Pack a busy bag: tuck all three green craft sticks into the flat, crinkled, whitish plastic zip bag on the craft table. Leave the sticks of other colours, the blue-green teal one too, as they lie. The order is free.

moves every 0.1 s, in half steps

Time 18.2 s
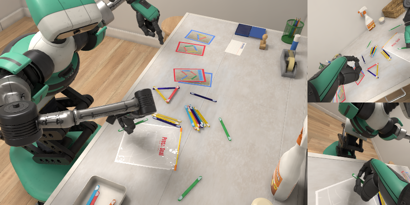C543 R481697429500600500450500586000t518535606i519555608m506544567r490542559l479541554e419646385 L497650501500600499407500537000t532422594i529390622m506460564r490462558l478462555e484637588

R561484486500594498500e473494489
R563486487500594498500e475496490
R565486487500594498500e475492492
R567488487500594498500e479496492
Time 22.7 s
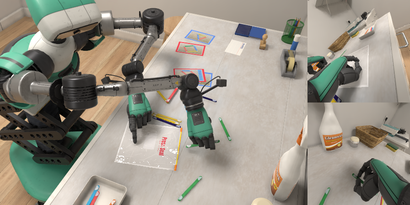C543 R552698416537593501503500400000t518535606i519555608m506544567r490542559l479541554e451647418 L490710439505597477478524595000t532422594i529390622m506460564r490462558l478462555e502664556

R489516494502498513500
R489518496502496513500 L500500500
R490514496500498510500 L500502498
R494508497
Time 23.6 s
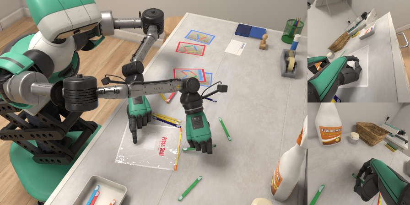C543 R549702414529596502504501400000t518535606i519555608m506544567r490542559l479541554e451648418 L490710439505597477478524595000t532422594i529390621m506460564r490462558l478462555e502665556

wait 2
Li499502501
hold
R500500502
R499502504500498500500
R497502504
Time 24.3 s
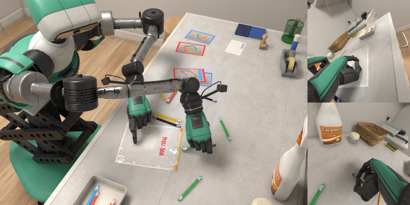C543 R549702415529596503505501400000t518535606i519555608m506544567r490542559l479541554e451648418 L490710439505597476478524594000t532422594i529389621m506460564r490462558l478462555e502665556

R495502503500498502500 Li500503501
R491504503501500506500
R487506504501500508500
R485506504500500510500
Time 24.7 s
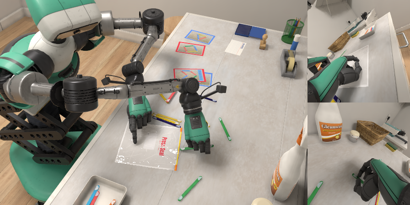C543 R547703416525597503505501400000t518535606i519555608m506544567r490542559l479541554e451649417 L490710439505597476478524594000t532422594i529390621m506460564r490462558l478462555e502665556

R482506501500500510500
R480506501502500513500
R478504500502500511500
R475502502501500508500
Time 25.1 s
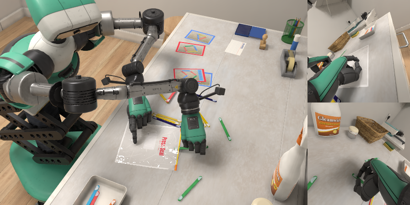C543 R543705416518598504505503400000t518535606i519555608m506544567r490542559l479541554e450648416 L490710439505597476478524594000t532422594i529390621m506460564r490462558l478462555e502665556

R471500501500500502500e481482479 Li499503502
R468496498501500496500
R466494498501500494500
R468496497
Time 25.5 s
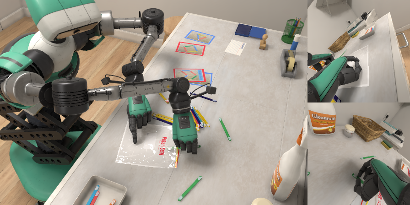C543 R536704416520598504505503400000t518535606i519555608m506544567r490542559l479541554e446645411 L490710439505597476478525594000t532422594i528390622m506460564r490462558l478462555e502665556

R474500498500500502500
R480504499499500506500
R482508499500500512500 Li500503500
R484512501501500516500
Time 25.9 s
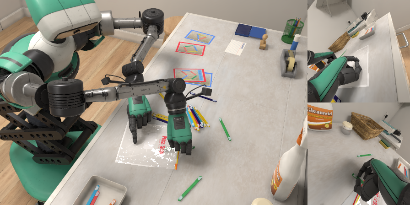C543 R531705415515599503505503400000t518535606i519555608m506544567r490542559l479541554e444644408 L490710439505597476478525594000t532422594i529390621m506460564r490462558l478462555e502665556

R487514502501500520500 L500502500
R494516501497500520500
R498514502493500517500
R500510502494500511500
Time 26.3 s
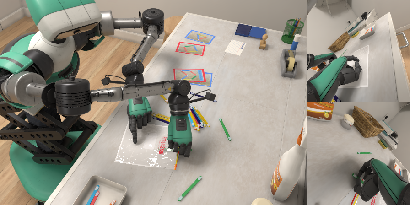C543 R530709415502600501505501400000t518535606i519555608m506544567r490542559l479541554e447646412 L490710439505597476478524594000t532422594i529390621m506460564r490462558l478462555e502665556

R500504502497500506500
hold
hold
hold
Rt500501500i500498499
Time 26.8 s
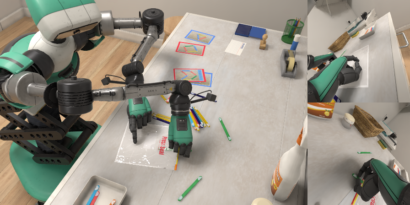C543 R529709415500600500505500400000t518535606i519555608m506544567r490542559l479541554e448647413 L490710439505597476478524594000t532422594i529390621m506460564r490462558l478462555e502665556

R500498500t499500500i500499500 Li500502502
R500496500t500499500i500501500
R500494500t500498500i500502500
R500494500t501497500i500503499
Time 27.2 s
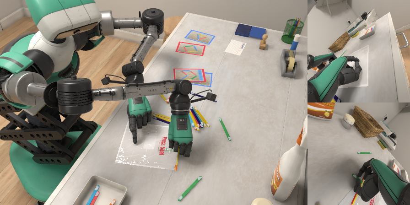C543 R530708416501600500505500400001t518534606i519556608m506544567r490542559l479541554e448647413 L490710439505597476478525594000t532422594i529390622m506460564r490462558l478462555e502665556

R500492500t500494501i499508500m500500502r500500502l500500502
R502488498t499490500i498512500m500500505r500500503l500499504 Li500502500
R504484499500494502500i498511500m500500506r500500504
R506486499503472505500t499496500l500498503e492486490 Li500503500
